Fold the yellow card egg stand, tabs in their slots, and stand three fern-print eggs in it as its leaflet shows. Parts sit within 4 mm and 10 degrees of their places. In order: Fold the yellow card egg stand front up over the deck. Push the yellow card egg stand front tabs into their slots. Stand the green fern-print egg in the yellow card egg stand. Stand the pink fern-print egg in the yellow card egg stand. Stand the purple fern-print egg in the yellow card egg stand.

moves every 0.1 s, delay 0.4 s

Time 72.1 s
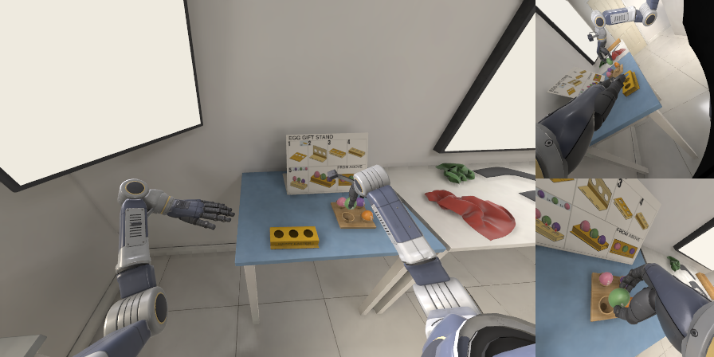C536 R583620376505599509548490587033t516522625i523571625m506570625r490542557l478541552e598610286 L450625346530595503405530489030t556396575i527356597m504347602r483356598l460379588e434616282

R451498483499498502500t499509498i500496500e482500515
R452498483498498502500t500510498m500495499l500501499e481499516
R452498483498498501500t500509498i500496499r500501500e479498518
R452498483499498501500t501510498e477498518
R455501484499498502500t501509498e476499514
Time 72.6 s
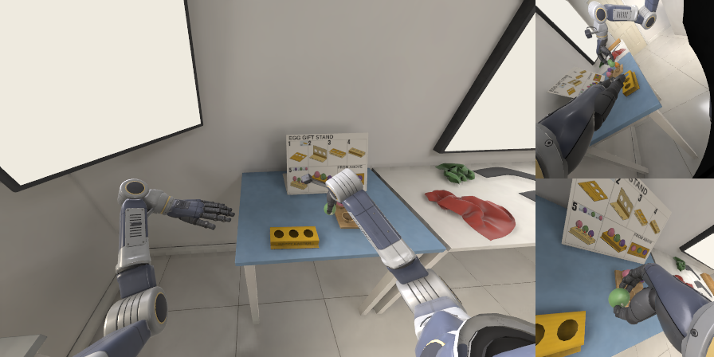C536 R559619368502600507545492589033t515522625i524571625m506570625r490542556l478541552e591611291 L450625347530595503405530489030t556396575i527356597m504347602r483356598l460379588e434616282

R467511488t501510498e482505504
R481522493t501511498i499495499m499494498e491510495
R493525496t501509498i499496499m499495498
R499519498t501507499m500496499
R501510499i500497500
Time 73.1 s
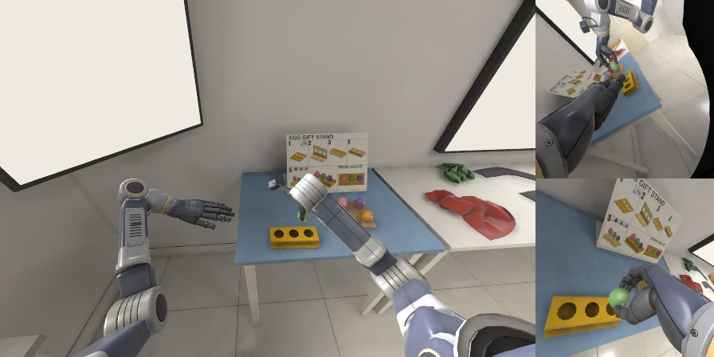C536 R533619359499600505542496590033t515522624i524571625m506570625r490543556l478542551e580611299 L450625346530595503405530489030t556396575i527356597m504347602r483356598l460379588e434616282

R500503499t500508499
hold
hold
hold
hold
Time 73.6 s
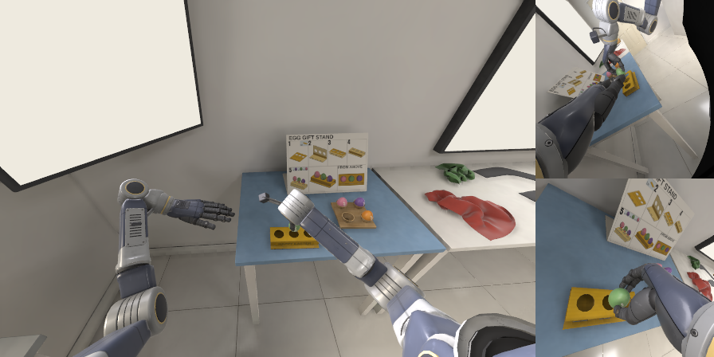C536 R528629357499600505542496591033t516522624i524571625m506570625r490543556l478542551e578616296 L450625346530595503405530489030t556396575i527356597m504347602r483356598l460379588e434616282

hold
R501499499
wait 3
R500506499500501500500
R500514500500503500500
R500516500
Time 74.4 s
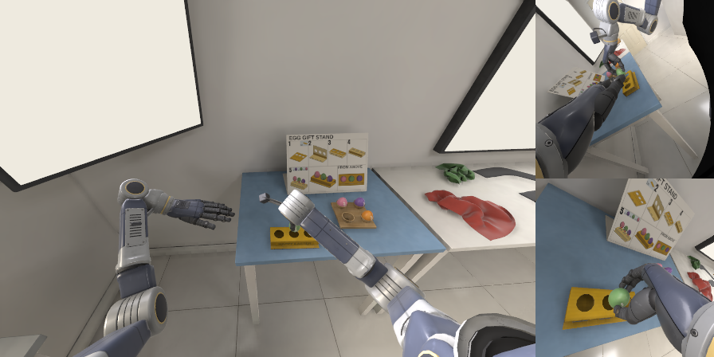C536 R528629357499600505542496591033t516522624i524571626m506570626r490543556l478542551e578616295 L450625347530595503405530489030t556396575i527356597m504347602r483356598l460379588e434616282

R500514500
R500512499
R500510499
R501507499
R501505499
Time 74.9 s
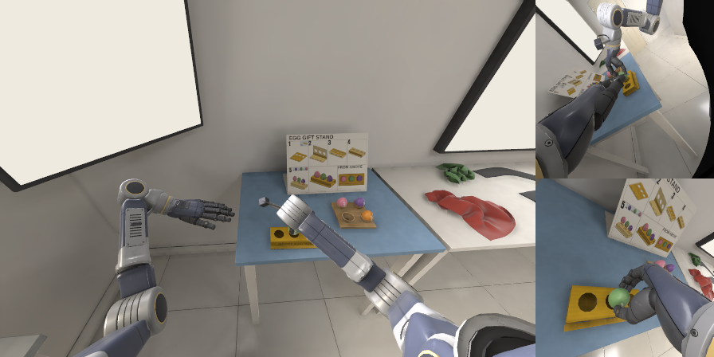C536 R528635358499600505544496590033t516522624i524571626m506570626r490543556l478542551e577618293 L450625347530595503405530489030t556396575i527356597m504347602r483356598l460379588e434616282

hold
R500501499t500506499m500497499
Rt500502500i500499500m500499500
Rt500499500i500501500m500501500
Rt500498500i500502500m500502500
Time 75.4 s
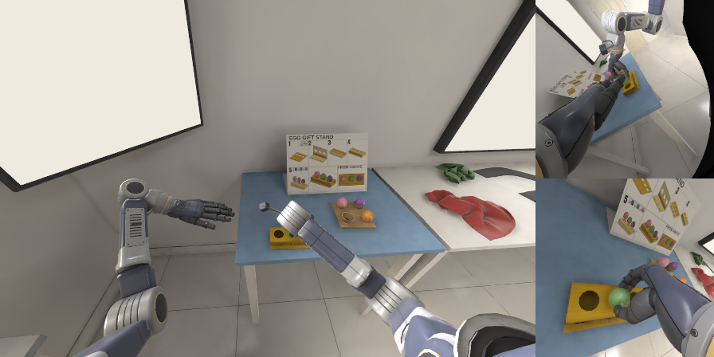C536 R528639358499600505544496590033t516522624i524571626m506570626r490543556l478542551e577620291 L450625347530595503405530489030t556396575i527356597m504347602r483356598l460379588e434617283

Rt500497500i500504500m500504500
Rt500496500i500505500m500505500
Rt500491500i500509500m500509500r500498503l501498502
Rt500494500r500499503l501497504
Ri500504500r500498507l500498504
Rl500499503
Rr500500504
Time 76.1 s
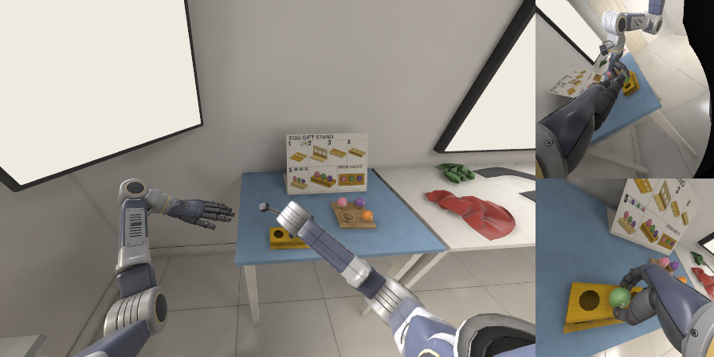C536 R528640358499600505544496590043t515518625i524576626m506575626r490543556l478542551e577620290 L450625347530595503405530489030t556396575i527356597m504347602r483356598l460379588e434616282

Rr500500502l501500502
Rr500500502
Rl500500502
Rl500500502
R500498499t500499500i499501500m500501500r500500501
R500489499l500500502
